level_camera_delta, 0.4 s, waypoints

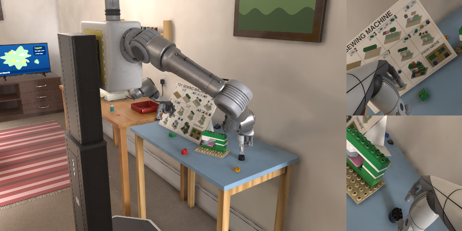R 337 645 1412, 0 100 0, 39 0 92, 28, tips 15 20 122, 17 81 123, 7 47 80, -11 43 71. L -45 575 1723, 1 100 0, -83 1 -56, 29, tips 15 -20 122, 16 -82 123, 7 -47 80, -11 -43 71. Base. Camera 687, 0 31 95, 100 1 0

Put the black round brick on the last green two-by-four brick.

R498523501500499500494t501504500i500495500m500500499r500500500 L500500500500500500501t500501499i500500500m500500500r500500500 B500500500
